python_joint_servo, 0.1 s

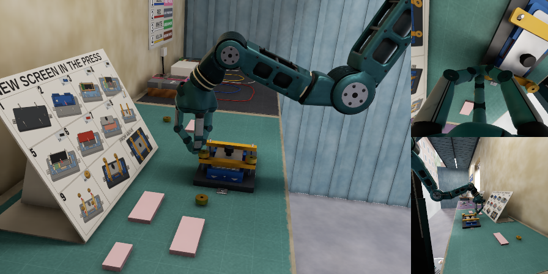R joints -55 18 95 -10 -74 -165, 361 371 73, 0 0 -100, -78 -63 0, 0, tips 0 -6 151, 5 3 153, -5 3 153. Torso joints 768. Base. Camera -286 785 408, 77 -52 -37, -55 -84 5
arm.servo_j([-0.961, 0.316, 1.652, -0.183, -1.294, -2.875])
arm.gripper.move(0.000)
arm.move_thumb(0.000, -0.006, 0.151)
arm.move_index(0.005, 0.003, 0.153)
arm.move_middle(-0.005, 0.003, 0.153)
torso.move(0.768)
base.move(0.000, 0.000, 0.000)

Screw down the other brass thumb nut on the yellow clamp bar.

arm.servo_j([-0.924, 0.259, 1.732, -0.161, -1.311, -2.915])
arm.gripper.move(0.050)
arm.move_thumb(0.000, 0.025, 0.129)
arm.move_index(-0.032, -0.019, 0.114)
arm.move_middle(0.033, -0.019, 0.114)
base.move(0.000, 0.000, -0.002)
